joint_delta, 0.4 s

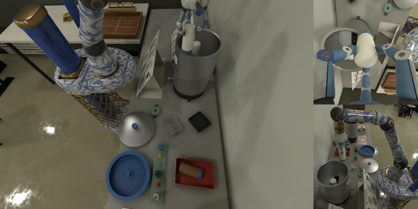R joints 43 33 70 68 -31 98 -139, 531 -24 1236, -1 0 -100, -93 37 1, 42, tips 0 -30 146, 25 15 146, -24 14 146. Torso joints 578. Camera 478 -576 1593, -11 48 -87, 99 10 -7

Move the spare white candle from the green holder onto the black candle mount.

R331598438368431516511485t500531484i461476472m538478473
